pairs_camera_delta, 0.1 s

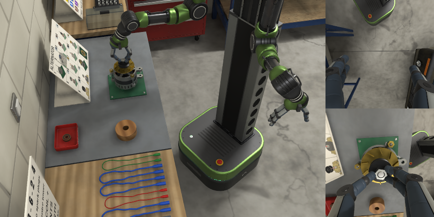R -208 -255 1865, 7 64 76, 98 -19 8, 18, tips 0 -17 146, 12 19 148, -12 17 147. L 525 48 1499, 3 65 76, 100 -6 2, 126, tips 0 75 145, 12 -74 147, -12 -74 147. Base. Camera 1439, -3 -65 -76

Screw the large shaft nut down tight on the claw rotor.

R: position x=+0 y=+0 z=+0 rotation rx=+0.1 ry=+1.3 rz=+1.5 grip=-15 thumb thumb_x=+0 thumb_y=+7 thumb_z=-3 index index_x=+0 index_y=-6 index_z=-3 middle middle_x=+0 middle_y=-5 middle_z=-2 | L: position x=+0 y=+0 z=+0 | base forward=+0 left=+0 turn_left=+0.0
